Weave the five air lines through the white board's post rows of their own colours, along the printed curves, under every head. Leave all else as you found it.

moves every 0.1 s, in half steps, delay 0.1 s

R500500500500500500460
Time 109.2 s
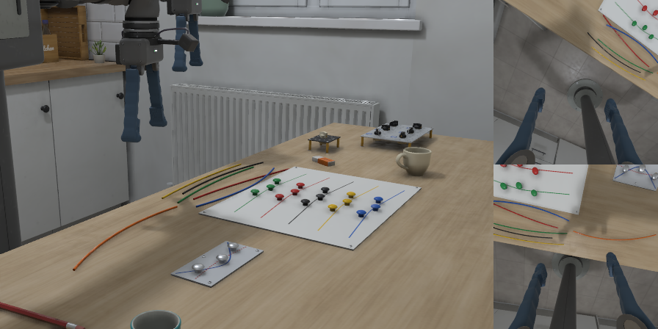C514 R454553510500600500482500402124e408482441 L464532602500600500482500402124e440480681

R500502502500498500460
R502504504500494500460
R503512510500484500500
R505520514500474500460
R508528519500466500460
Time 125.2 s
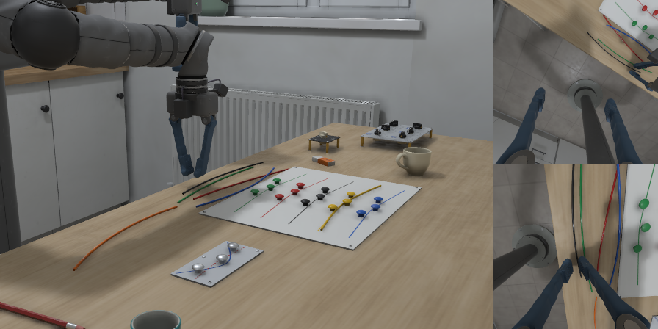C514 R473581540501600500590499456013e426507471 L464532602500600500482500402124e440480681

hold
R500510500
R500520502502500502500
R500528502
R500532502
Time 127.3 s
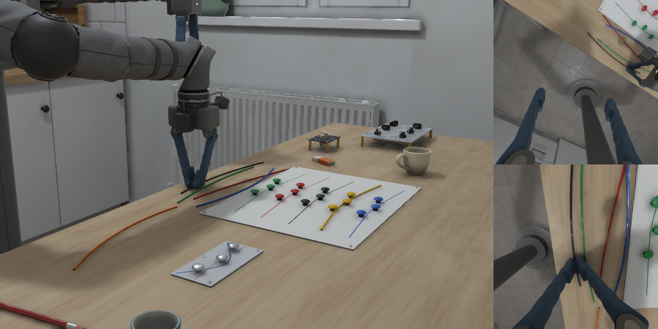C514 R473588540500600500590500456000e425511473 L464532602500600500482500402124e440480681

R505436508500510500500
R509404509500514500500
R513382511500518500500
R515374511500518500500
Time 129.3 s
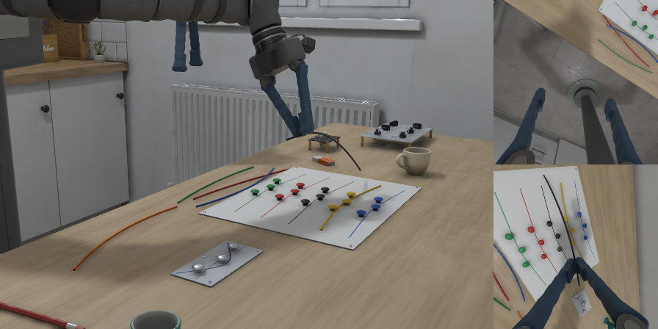C514 R529553510536588470568453444000e434491486 L464532602500600500482500402124e440480681

R549502471491500487500
R532504481493500491500
R517504490
R508504495498500496500
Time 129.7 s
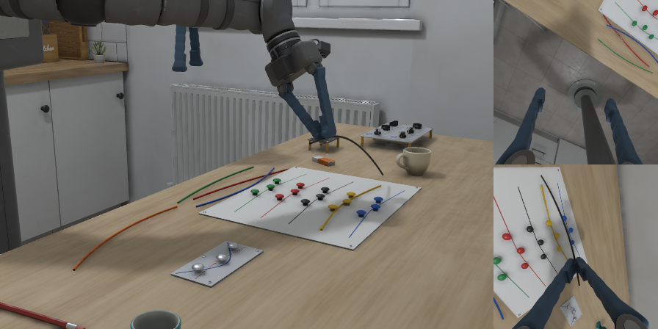C514 R538553505542584465564446446000e435492492 L464532602500600500482500402124e440480681

R504502498
hold
hold
R500500500
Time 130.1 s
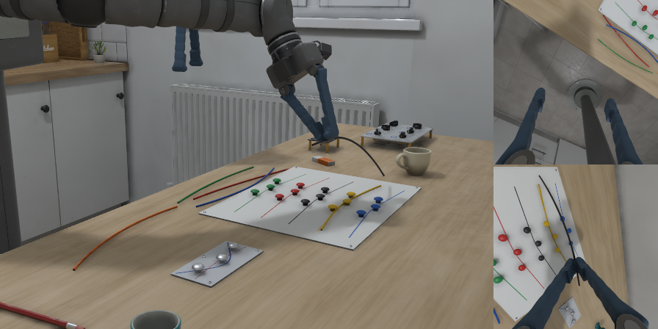C514 R538553504542583464564445446000e435492492 L464532602500600500482500402124e440480681

hold
hold
hold
hold
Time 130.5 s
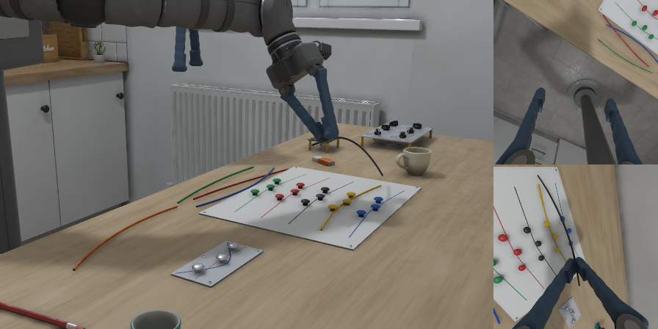C514 R538553504542583464564445446000e435492492 L464532602500600500482500402124e440480681

hold
hold
hold
hold
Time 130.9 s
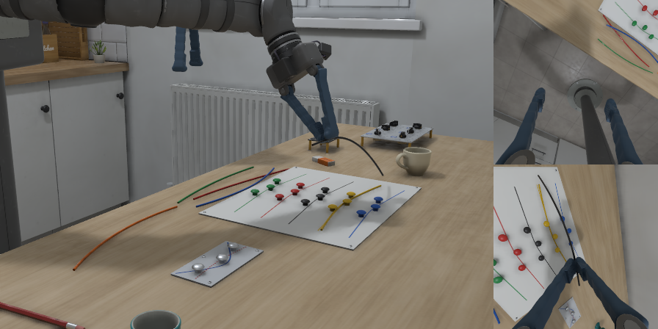C514 R538553504542583464564445446000e435492492 L464532602500600500482500402124e440480681

R496510498
R492522497498500500500
R483542494496500502500
R475558492494502503500
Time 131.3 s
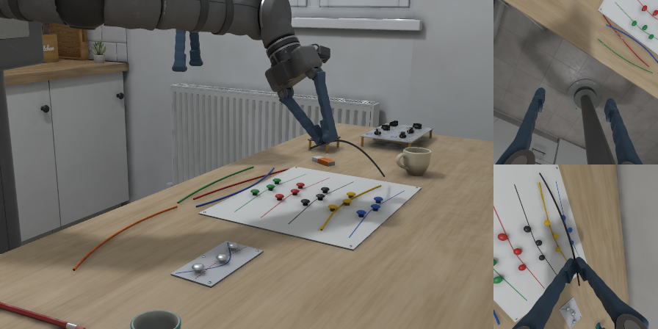C514 R537555504542583464564444447000e435493492 L464532602500600500482500402124e440480681

R469570491494502505500
R463578492493502507500
R463572492493502507500
R461566496491502507500e496526498
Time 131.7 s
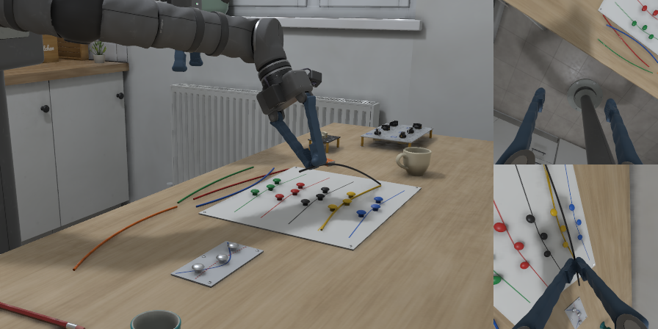C514 R532567502540583460565444448000e434499490 L464532602500600500482500402124e440480681

R464548500491502509500
R464536506489500511500
R465524512487498513500
R465518516483498514500
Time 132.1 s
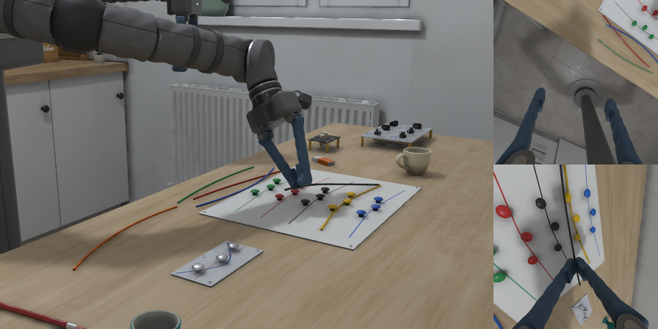C514 R526575502535582455567445451000e433503490 L464532602500600500482500402124e440480681

R470514519482496516500
R472514521480492518500
R476516523478486518500
R478516522476482519500
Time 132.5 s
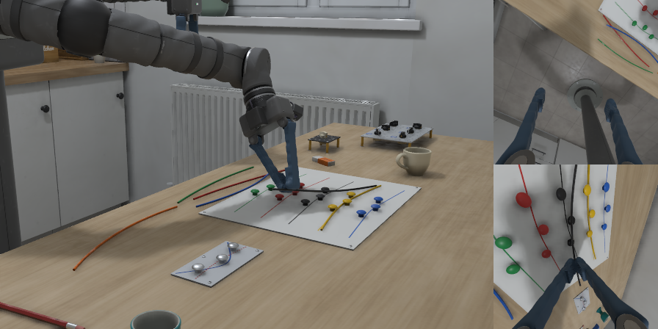C514 R521578506529580448574446459000e434504495 L464532602500600500482500402124e440480681

R488514519476478517500
R497508510477476514500
R514506501481474512500
R527504493483472510500
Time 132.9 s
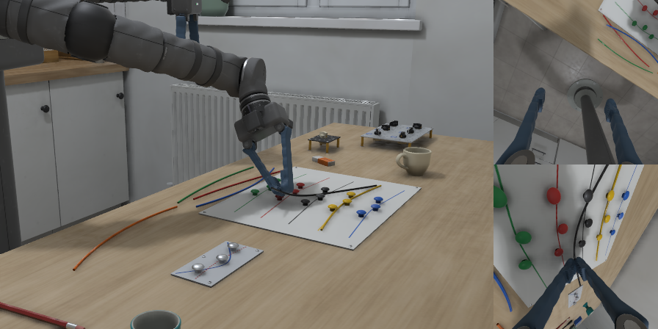C514 R519580508530574440584450479000e434507503 L464532602500600500482500402124e440480681

R537502488488476505500
R539500484494480503500
R540498480500486500500
R540498476506488497500
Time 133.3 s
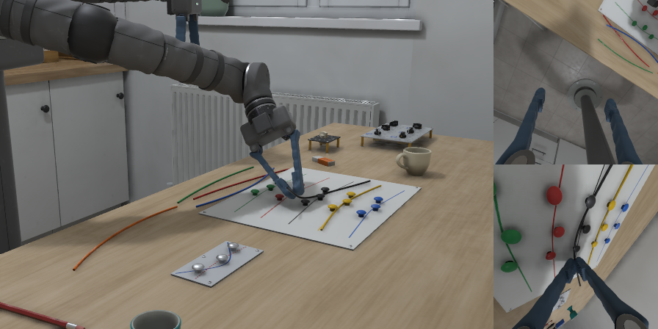C514 R526581506535572441587451492000e434508505 L464532602500600500482500402124e440480681

R534498474510492495500
R525502473514496495500
R514510478522502496500
R506520479530506497500
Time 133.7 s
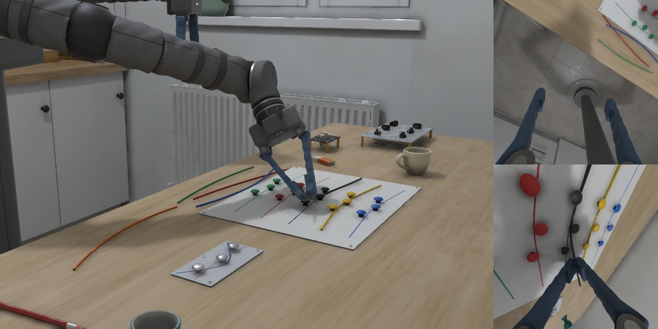C514 R530581502538576447586450491000e434507501 L464532602500600500482500402124e440480681

R500524484536508500500
R496526484539510504500
R489520489541510512500
R479514490542508516500
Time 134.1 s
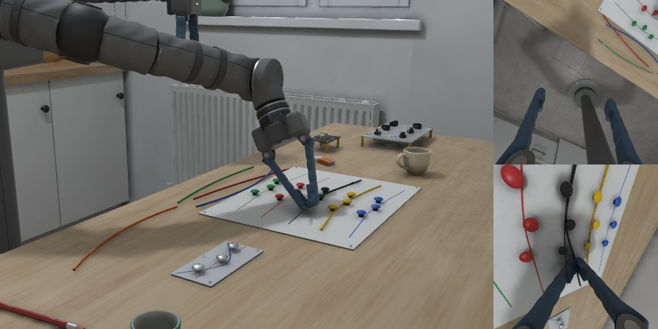C514 R530585499535585460586454478000e433507495 L464532602500600500482500402124e440480681

R473506495538506518500
R474504497530504517500e497490470
R482502500
R492500499509502505500
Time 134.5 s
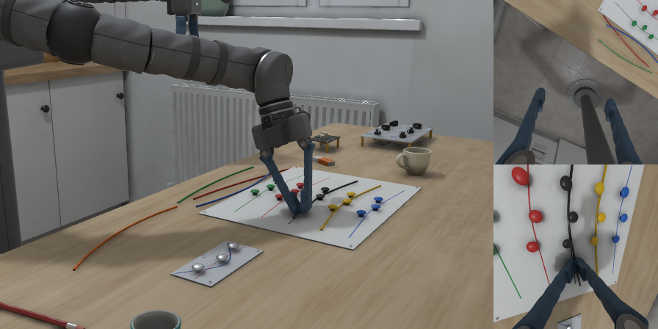C514 R526586498524595479589469466000e432506488 L464532602500600500482500402124e440480681

R496500500
hold
hold
hold
R500496500500500500516
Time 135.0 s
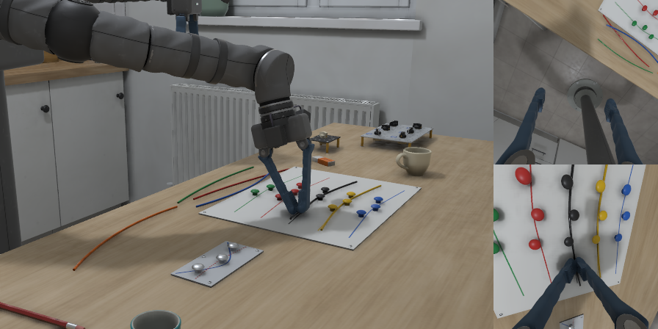C514 R525586498524595480589471465000e432506488 L464532602500600500482500402124e440480681

R500494500
hold
R500496500
hold
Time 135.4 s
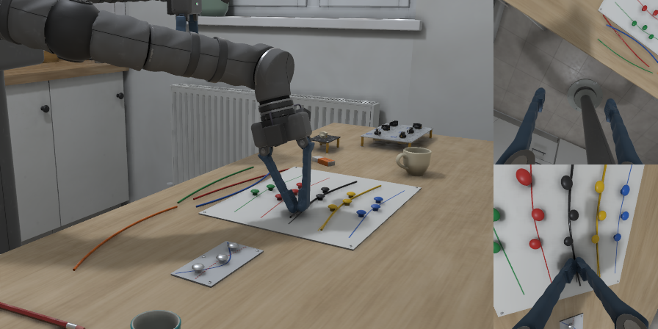C514 R525585498524595480589470465014e432506487 L464532602500600500482500402124e440480681

hold
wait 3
R500488500500500500497
R498474500
R490458505500500502500
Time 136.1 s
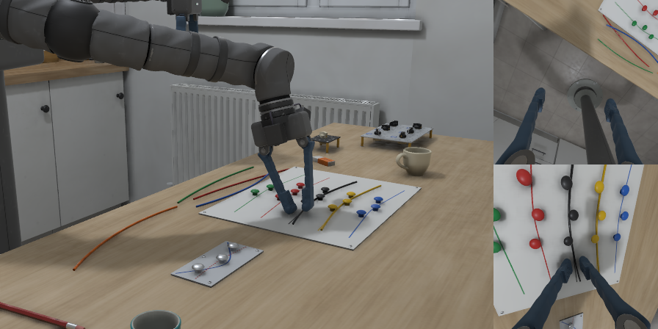C514 R525584498524595480589471465016e432505486 L464532602500600500482500402124e440480681

R477454512502500504500
R452466525505500508500
R427482538509502511500
R403494550511502513500
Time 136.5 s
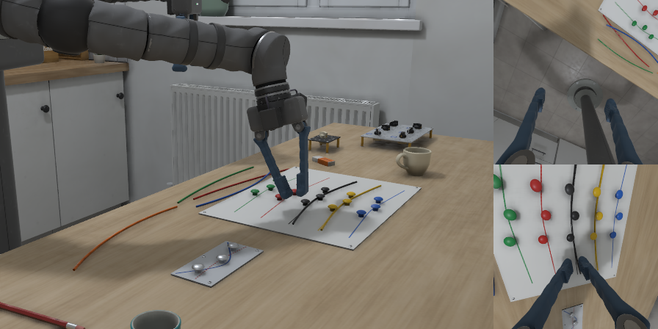C514 R522578500522596481589472465013e431502481 L464532602500600500482500402124e440480681

R387498560514502515500e475492434
R376500565514502517500
R374500567516502518500
R372500567516502520500
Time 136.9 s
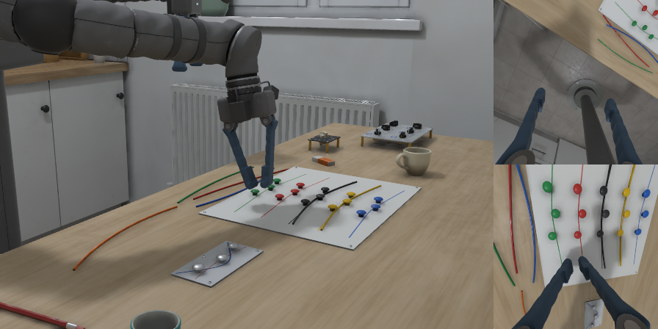C514 R502577511515598488591482462013e426501467 L464532602500600500482500402124e440480681

R374502567516500520500
R382508562514500519500
R395516555512500517500
R422522542509500513500
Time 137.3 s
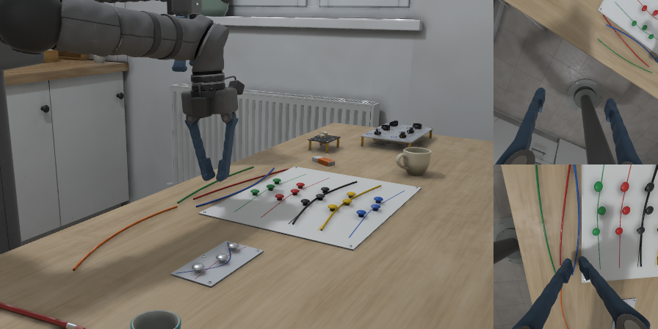C514 R483577520506600495592492461013e423501462 L464532602500600500482500402124e440480681

R447522528507500509500
R472516517
R485508508
hold
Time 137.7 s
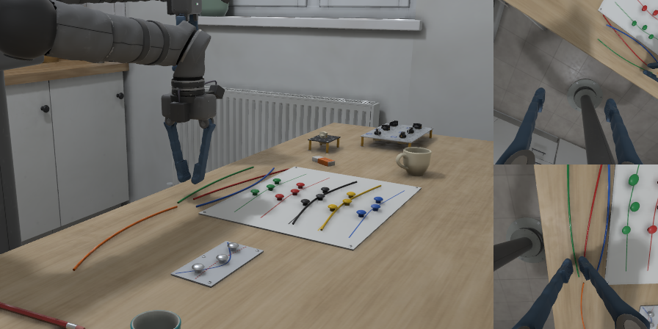C514 R472580526501600500592499461013e422503461 L464532602500600500482500402124e440480681

R498502500500500502500
hold
hold
hold
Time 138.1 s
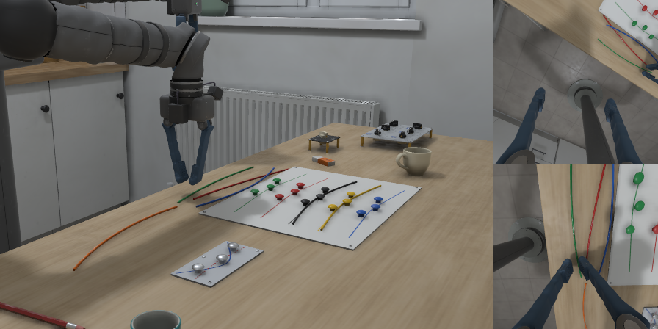C514 R472581526500600500592500461013e422503461 L464532602500600500482500402124e440480681

R500510500
R500520500
R500530500
R500532500
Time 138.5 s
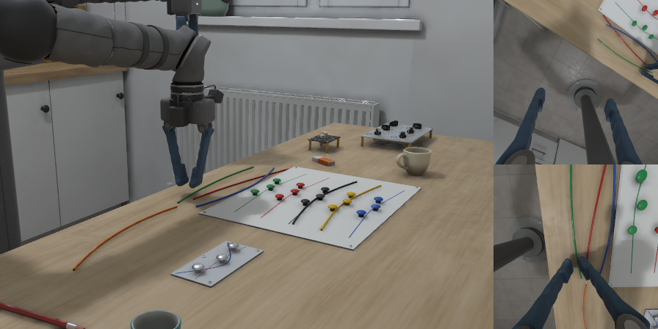C514 R472583526500600500592500461013e422505461 L464532602500600500482500402124e440480681

R502530500
R502524500
R500516500
hold
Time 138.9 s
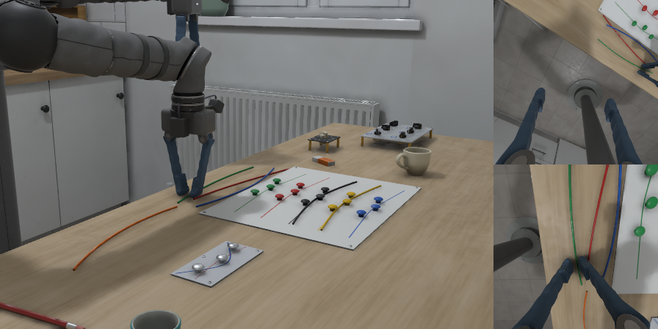C514 R472587526500600500592500461012e421507462 L464532602500600500482500402124e440480681

R500506500500500500494
R500506500500500500494
R500506500500500500494
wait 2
R500504500500500500495
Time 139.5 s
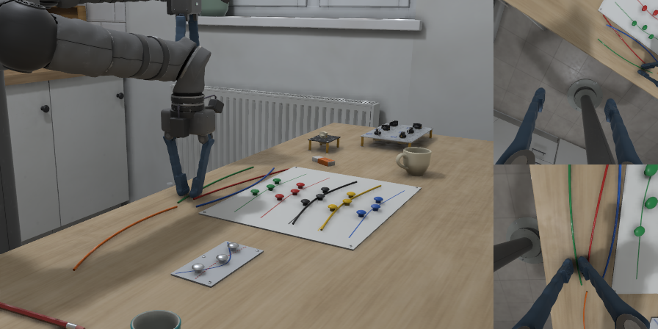C514 R472588526500600500592500461003e421507462 L464532602500600500482500402124e440480681

hold
hold
hold
hold
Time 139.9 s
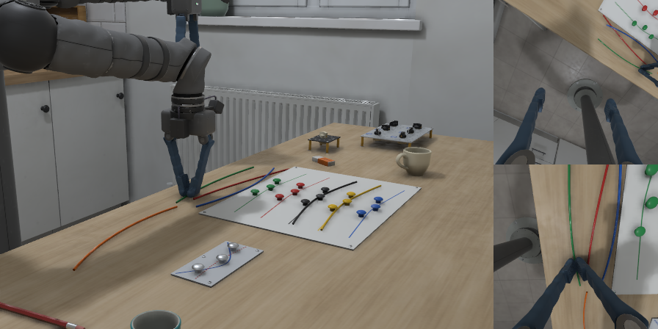C514 R472588526500600500592500461000e421507462 L464532602500600500482500402124e440480681

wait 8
R500488502500502500500
R500470504500504500500
R505436508500508500500
R507406511500510500500
R511384513500514500500
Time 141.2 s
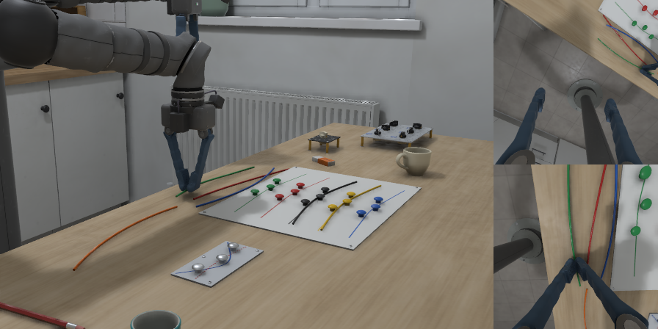C514 R472583527500600500591500459000e422505462 L464532602500600500482500402124e440480681

R516374515500516500500
R527378509500518500500
R541392504498518496500
R560422494495518494500
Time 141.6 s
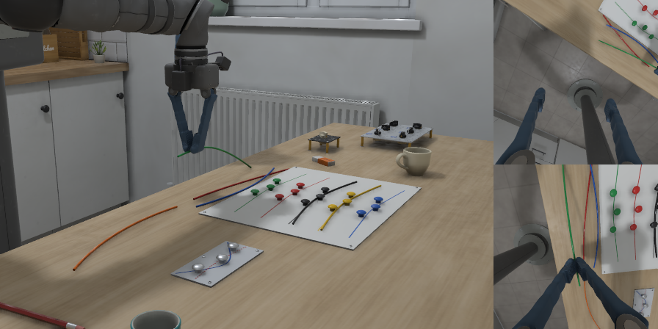C514 R476561529501600500586499450000e425488463 L464532602500600500482500402124e440480681

R577452484493516491500
R596478476491516489500
R611492469488516485500
R615498468488518483500
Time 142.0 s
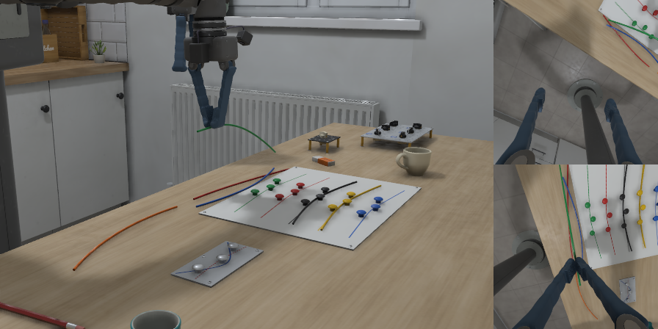C514 R487553527505600496582494443000e428484467 L464532602500600500482500402124e440480681

R613502468488516483500
R598504472488514485500
R578504476489512487500
R555504482
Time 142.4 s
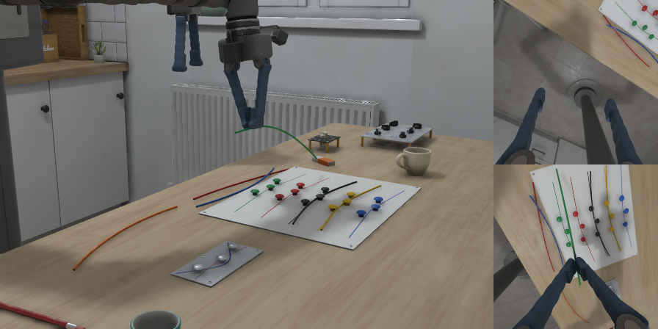C514 R506552522512599489575484436000e432485478 L464532602500600500482500402124e440480681

R535504488495506492500
R521502494
hold
hold
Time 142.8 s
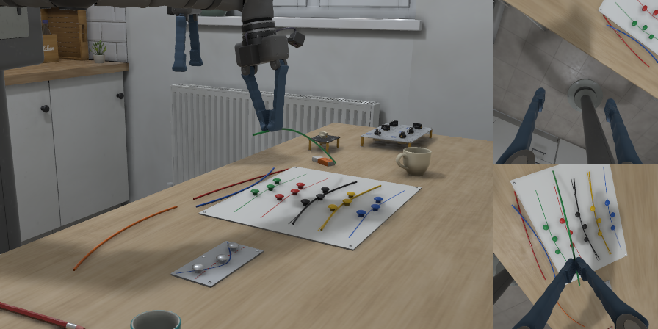C514 R513553520515598485571479433000e434486483 L464532602500600500482500402124e440480681

R502502500
hold
hold
R500500500
